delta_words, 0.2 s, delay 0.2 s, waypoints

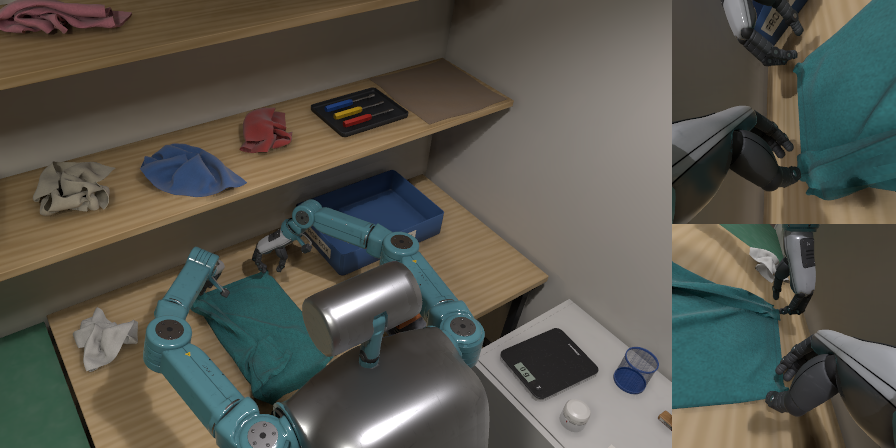R -139 1248 1254, 1 100 -1, -100 1 1, 27, tips 15 26 124, 21 67 125, 4 68 125. L -315 1250 1173, -37 93 4, -31 -8 -95, 23, tips 13 -27 124, 22 -66 126, 4 -66 125. Base. Camera 1311, 3 65 76, 100 -4 0

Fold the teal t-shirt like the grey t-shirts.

R down 1 ccw 1 open 1t500500500i500501500m500501500 L left 10 up 2 near 12 tipaway 3 ccw 12 tipright 7 close 1t501499500i500500499m500499501 B500500500
